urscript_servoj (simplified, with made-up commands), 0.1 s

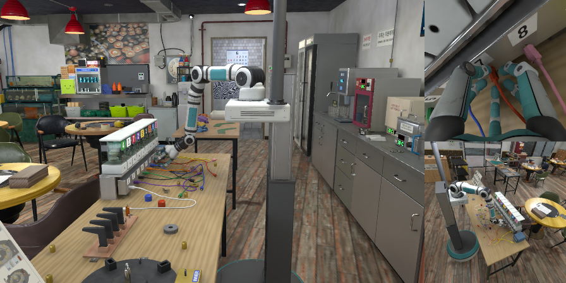R joints 40 81 87 130 45 12, 627 -304 867, 80 3 -60, -60 -2 -80, 34, tips 0 -25 147, 23 -8 146, 15 20 147, -15 20 146, -24 -7 147. Torso joints 919. Base. Camera 51 1639 1418, 12 -97 -21, -99 -12 -1
servoj([0.7036, 1.4057, 1.5225, 2.2742, 0.7839, 0.2044])
rq_move(201)
set_thumb([0.000, -0.025, 0.147])
set_index([0.023, -0.008, 0.146])
set_middle([0.015, 0.020, 0.147])
set_ring([-0.015, 0.020, 0.146])
set_little([-0.024, -0.007, 0.147])
set_torso([0.919])
set_base([0.000, 0.000, 0.0000])

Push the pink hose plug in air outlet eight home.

servoj([0.7096, 1.3687, 1.5623, 2.2697, 0.7868, 0.2025])
set_middle([0.014, 0.020, 0.147])
set_little([-0.023, -0.007, 0.147])
